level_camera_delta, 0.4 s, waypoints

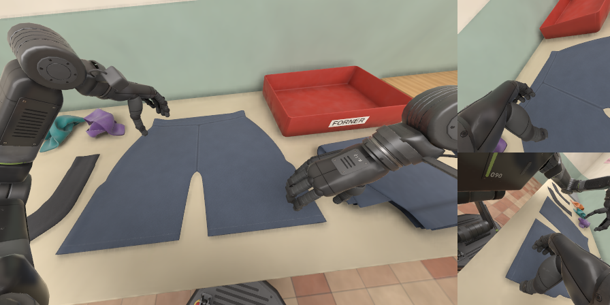R 169 326 133, 0 100 0, -100 0 -9, 76, tips 15 1 124, 21 91 125, 4 93 125, -12 93 122, -28 94 107. L -229 263 356, -1 100 0, -39 0 -92, 75, tips 15 -1 124, 21 -91 125, 4 -93 125, -12 -93 122, -28 -94 107. Base. Head 14 35. Camera 400, -5 76 65, 100 6 0

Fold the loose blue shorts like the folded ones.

R500507499500500500478t500512500i500491500m500491500r500489500l501491502 L561523547503531502478t500488500i500509500m500509500r500511500l500509502 B500500500
